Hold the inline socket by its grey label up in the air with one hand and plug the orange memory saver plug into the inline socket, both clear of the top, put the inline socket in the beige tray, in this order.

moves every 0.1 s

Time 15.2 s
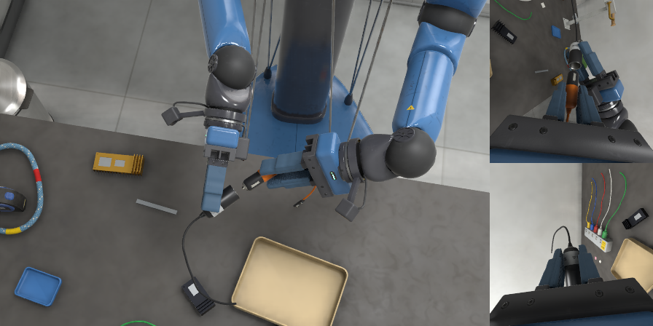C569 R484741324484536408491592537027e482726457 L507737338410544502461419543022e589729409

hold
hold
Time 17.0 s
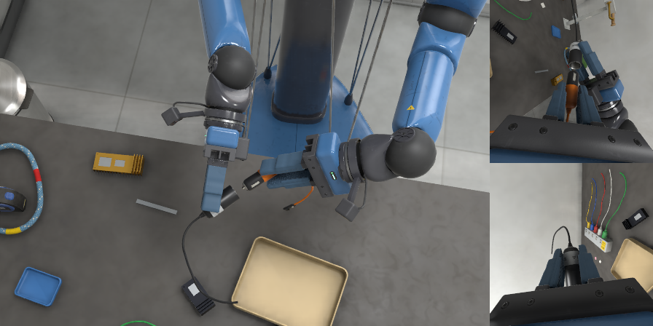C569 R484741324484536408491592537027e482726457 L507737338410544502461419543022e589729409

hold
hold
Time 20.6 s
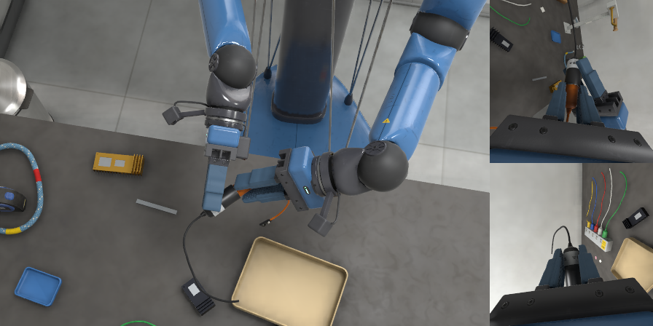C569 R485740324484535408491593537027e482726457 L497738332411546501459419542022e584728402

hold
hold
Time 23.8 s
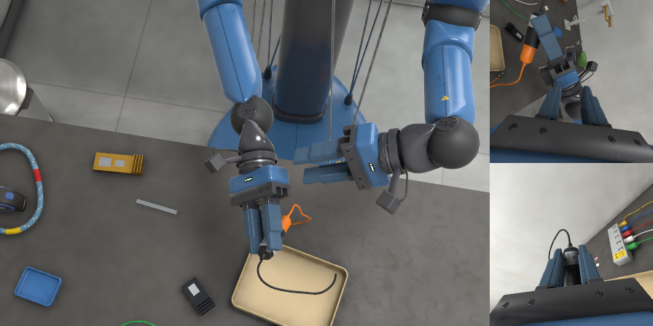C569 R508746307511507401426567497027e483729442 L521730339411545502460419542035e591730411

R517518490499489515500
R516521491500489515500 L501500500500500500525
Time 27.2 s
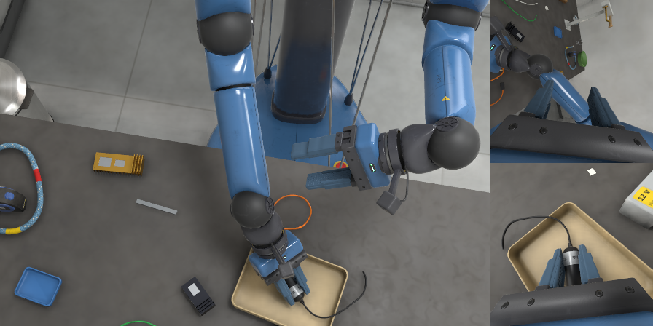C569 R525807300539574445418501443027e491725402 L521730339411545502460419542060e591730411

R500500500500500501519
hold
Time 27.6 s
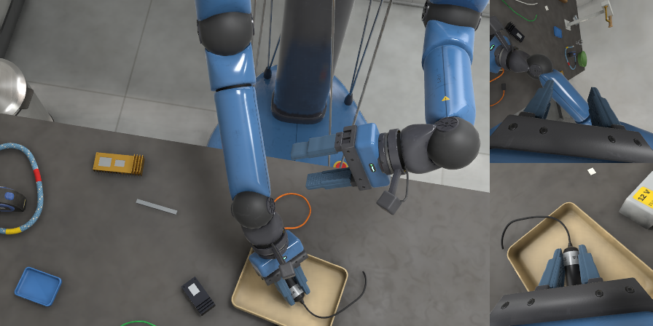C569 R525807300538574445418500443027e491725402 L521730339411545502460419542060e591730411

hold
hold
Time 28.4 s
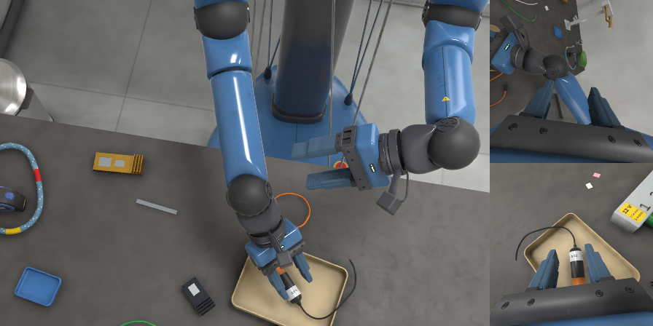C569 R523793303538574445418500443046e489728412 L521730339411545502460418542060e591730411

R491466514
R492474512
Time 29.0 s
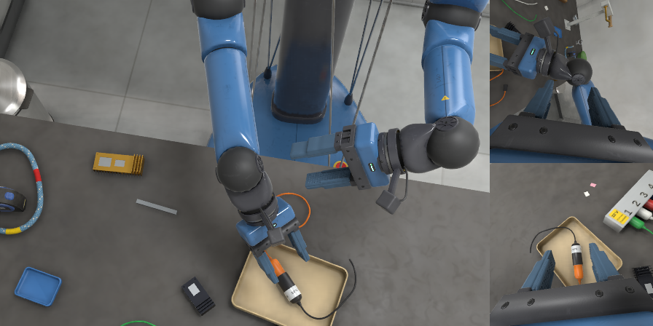C569 R519780308538574445418500443060e487729420 L521729339411545502460419542060e591730411

hold
hold
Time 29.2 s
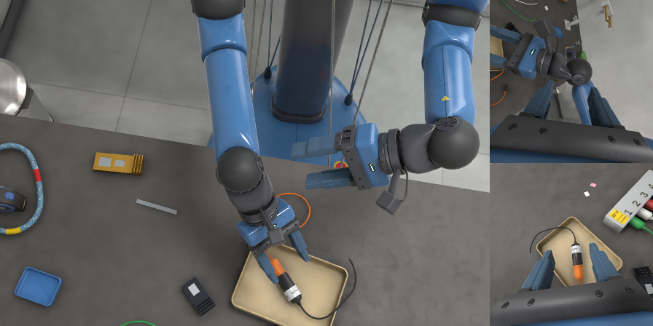C569 R519781308538574445418500443060e487729420 L521730339411545502460419542060e591730411

hold
hold
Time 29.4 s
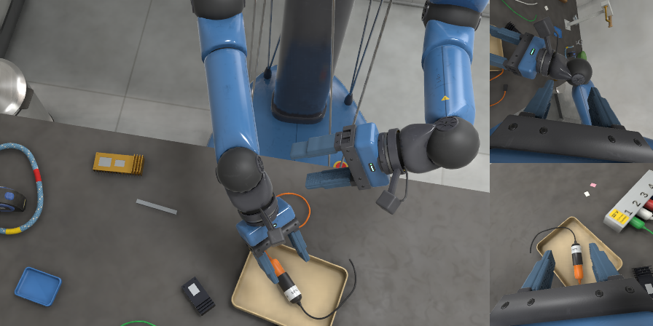C569 R519781308538574445418500443060e487729420 L521729339411545502460419542060e591730411

hold
hold
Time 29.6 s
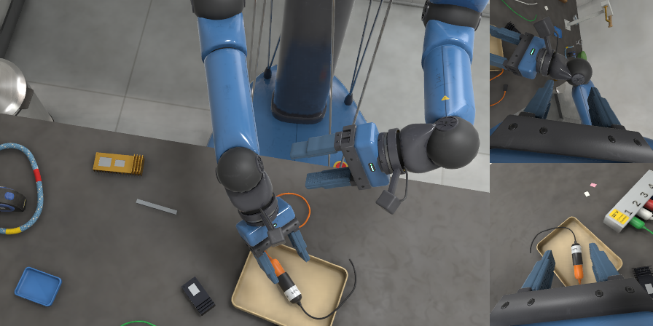C569 R519781308538574445418500443060e487729420 L521729339411545502460419542060e591730411

hold
hold
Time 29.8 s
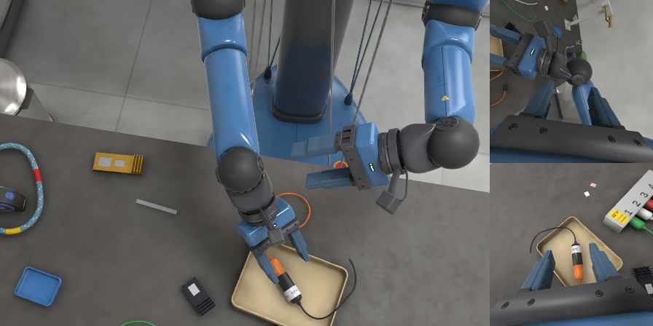C569 R519781308538574445418500443060e487729420 L521730339411545502460419542060e591730411

done
